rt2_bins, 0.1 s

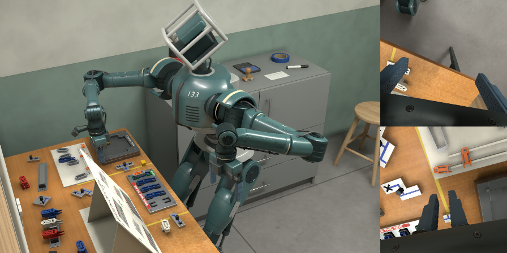R 426 -171 884, 0 1 -100, -29 -96 -1, 17. L 255 390 977, 0 0 -100, 0 100 0, 110. Base. Camera 1107 1306 1942, -53 -68 -50, -78 62 -2

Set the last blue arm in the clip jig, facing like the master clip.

0 134 107 128 126 127 126 215 128 128 128 128 128 128 0 128 128 128
